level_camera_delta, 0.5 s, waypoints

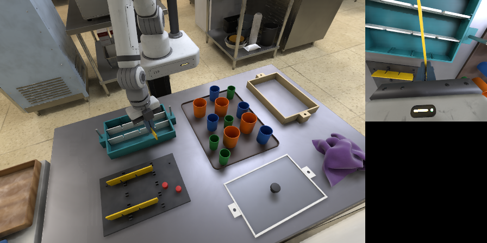R -162 555 439, 8 99 -13, 82 1 57, 3. Base. Camera 649, -5 76 65, 100 7 0

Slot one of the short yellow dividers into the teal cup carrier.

R504508546502528500497 B500500500
